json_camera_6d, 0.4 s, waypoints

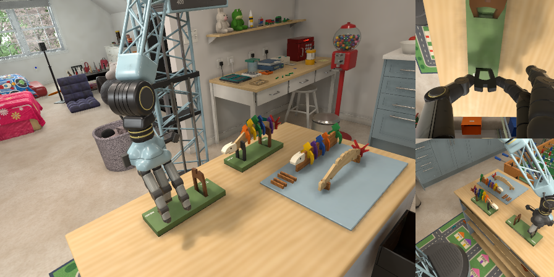R -138 153 724, 14 89 43, 62 27 -74, 42, tips 0 -33 175, 30 96 176, 0 32 178, -30 95 177. Camera 542, -10 -89 -44
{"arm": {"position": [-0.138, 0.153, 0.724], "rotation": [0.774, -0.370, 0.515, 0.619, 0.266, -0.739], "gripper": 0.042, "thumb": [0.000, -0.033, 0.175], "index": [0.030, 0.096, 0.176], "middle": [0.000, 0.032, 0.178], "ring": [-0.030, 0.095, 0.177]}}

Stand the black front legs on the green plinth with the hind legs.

{"arm": {"position": [-0.140, 0.156, 0.726], "rotation": [0.774, -0.368, 0.515, 0.618, 0.265, -0.740], "gripper": 0.026, "thumb": [0.000, -0.015, 0.170], "index": [0.030, 0.095, 0.176], "middle": [0.000, 0.004, 0.169], "ring": [-0.030, 0.094, 0.177]}}
